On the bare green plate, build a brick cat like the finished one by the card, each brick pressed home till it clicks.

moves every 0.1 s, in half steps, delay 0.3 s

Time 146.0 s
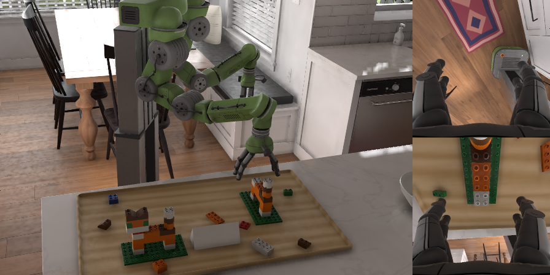C528 R557721604500600500403500476126t519427647i518573647m482573647r482427647e494676645 L562732791500600500480500402126t518574647i518426647m482426647r482574647e498693756

R502482496500508500500i500489500m500488500r500511500
R506472490500520500500t500509499i500490499m500489499r500510499
R509466482500532500500t500505499i500490499m500490499r500510499
R515464474500546500500t500504500i500490500m500489500r500511500
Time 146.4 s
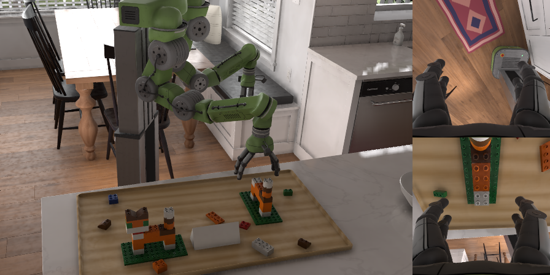C528 R557720604500600500403500477116t519436647i518568647m482568647r482432647e494676645 L562732791500600500480500402126t518574647i518426647m482426647r482574647e498693756

R519462467500560500500t500504500i500488500m500488500r500512500
R519460463498568500500t500505501i500488500m500487500r500512500
R517462463498570498500t500507500i500489497m500488495r500512496
R515464464500572498500t500508500i500488492m500488490r500512491
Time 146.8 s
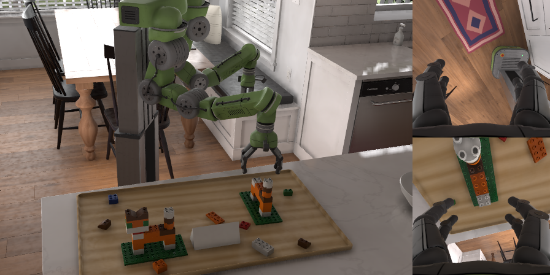C528 R560713600500600500400500505096t519443646i518555647m482554647r482445647e498673642 L562732791500600500480500402126t518574647i518426647m482426647r482574647e498693756

R511468466500572500500t500508500i500487486m500487485r500513486
R509476466500572500500t500508497i500488487m500489489r500512488
R507486466498570498500t500509492i500491491m500497493r500509492e517486477
R505494466498570498500t500509489i500497496m500497498r500503497e511486482
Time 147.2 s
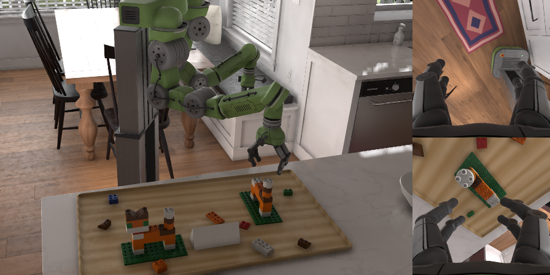C528 R564706592500600500416500555072t519452647i518539642m482538640r482461641e505669636 L562732791500600500480500402126t518574647i518426647m482426647r482574647e498693756

R501498468500572500500t500512487i500498499m500498499r500502499e509488482
R497496470500572500500t500510493m500499499r500502499e507488482
R495488470498572498500t500507501i500489496m500490496r500511496
R493482470498572498500t500494505i500499500m500499500r500501500
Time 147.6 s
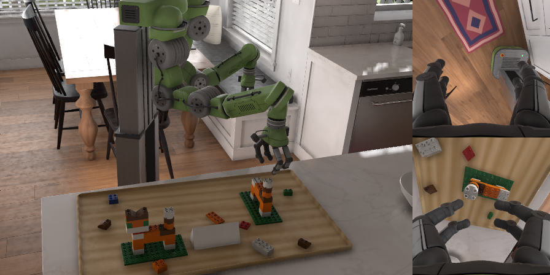C528 R566703584500600500455500589050t519464638i518529631m482530631r482471631e509666630 L562732791500600500480500402126t518574647i518426647m482426647r482574647e498693756

R491478470500572500500t500498498r500498501
R489476470500572500500t500501495
R485478472500572500500t500505495
R481480475500572500500
